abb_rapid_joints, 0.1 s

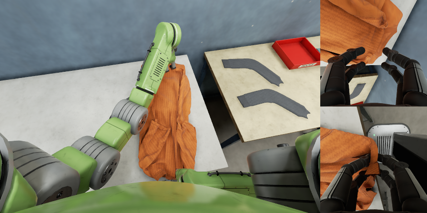R joints -90 -51 13 136 134 121 48, 103 -97 25, 8 0 -100, -100 0 -8, 0, tips 19 -6 148, 18 9 148, -18 9 149, -18 -7 148. L joints -26 23 36 58 130 120 8, 639 -29 194, 37 0 -93, 84 43 33, 36, tips 19 26 147, 18 -26 147, -18 -26 146, -18 26 146. Torso joints 747. Base. Head 0 63. Camera 96 -1 773, 45 0 -89, 0 -100 0
T_ROB_R: MoveAbsJ [-89.6,-50.6,12.6,135.6,133.7,120.8,47.8], vmax, fine, tool0;
T_ROB_R: g_MoveTo 0.0;
T_ROB_R: Set_thumb [18.7,-5.7,148.4];
T_ROB_R: Set_index [18.4,9.3,147.9];
T_ROB_R: Set_middle [-18.4,8.7,148.6];
T_ROB_R: Set_ring [-18.4,-7.4,148.4];
T_ROB_L: MoveAbsJ [-25.8,22.9,35.8,58.4,130.1,119.7,8.0], vmax, fine, tool0;
T_ROB_L: g_MoveTo 35.7;
T_ROB_L: Set_thumb [18.6,25.9,146.9];
T_ROB_L: Set_index [18.4,-25.8,146.9];
T_ROB_L: Set_middle [-18.4,-26.3,146.3];
T_ROB_L: Set_ring [-18.4,25.8,146.4];
Set_torso [746.6];
Set_base [0.0,0.0,0.0];
Set_head [0.0,63.1];

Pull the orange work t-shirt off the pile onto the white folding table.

T_ROB_R: MoveAbsJ [-89.6,-50.6,12.6,135.6,133.8,120.8,47.7], vmax, fine, tool0;
T_ROB_R: g_MoveTo 0.5;
T_ROB_R: Set_thumb [18.8,15.8,136.6];
T_ROB_R: Set_index [18.4,-18.7,132.5];
T_ROB_R: Set_middle [-18.4,-20.5,132.6];
T_ROB_R: Set_ring [-18.4,21.3,131.9];
T_ROB_L: MoveAbsJ [-24.9,20.2,39.0,60.2,127.5,125.3,8.2], vmax, fine, tool0;
T_ROB_L: Set_thumb [18.6,25.8,146.9];
T_ROB_L: Set_index [18.4,-25.7,147.0];
T_ROB_L: Set_middle [-18.4,-26.4,146.3];
T_ROB_L: Set_ring [-18.4,25.7,146.4];
